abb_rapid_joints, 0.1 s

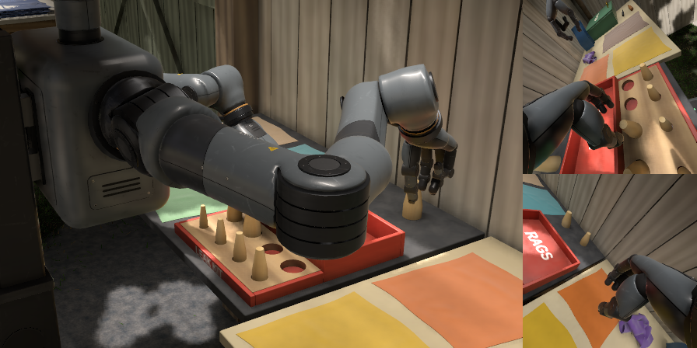R joints 17 88 -17 133 70 -58 34, 517 -259 236, 0 0 -100, 94 35 0, 34, tips 17 21 124, 26 72 125, 6 72 125, -13 40 67. L joints 21 65 -39 141 62 -61 0, 405 88 127, 0 2 -100, -38 93 2, 51, tips 17 -13 124, 27 -81 125, 6 -80 124, -13 -40 66. Torso joints 667. Base. Camera -250 -1027 722, 47 79 -40, 86 -51 0
T_ROB_R: MoveAbsJ [17.3,88.3,-16.6,132.9,69.8,-58.3,33.7], vmax, fine, tool0;
T_ROB_R: g_MoveTo 34.4;
T_ROB_R: Set_thumb [17.1,21.1,123.6];
T_ROB_R: Set_index [25.8,72.1,124.7];
T_ROB_R: Set_middle [5.6,72.0,124.8];
T_ROB_R: Set_ring [-13.1,40.2,66.6];
T_ROB_L: MoveAbsJ [21.0,64.9,-39.1,141.5,61.9,-61.3,0.3], vmax, fine, tool0;
T_ROB_L: g_MoveTo 51.0;
T_ROB_L: Set_thumb [16.8,-13.0,123.9];
T_ROB_L: Set_index [26.6,-80.5,124.6];
T_ROB_L: Set_middle [5.6,-80.4,124.3];
T_ROB_L: Set_ring [-13.1,-40.5,66.3];
Set_torso [667.3];
Set_base [0.0,0.0,0.0];

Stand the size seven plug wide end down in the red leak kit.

T_ROB_R: MoveAbsJ [17.4,88.2,-16.8,132.8,69.8,-58.4,33.6], vmax, fine, tool0;
T_ROB_R: Set_thumb [16.3,20.5,123.5];
T_ROB_R: Set_index [25.9,72.1,124.6];
T_ROB_R: Set_ring [-13.3,40.2,66.7];
T_ROB_L: MoveAbsJ [26.9,59.6,-40.6,135.0,60.0,-64.1,5.3], vmax, fine, tool0;
T_ROB_L: g_MoveTo 51.2;
T_ROB_L: Set_thumb [17.0,-13.1,123.9];
T_ROB_L: Set_index [26.5,-80.8,124.6];
T_ROB_L: Set_ring [-13.3,-40.6,65.9];
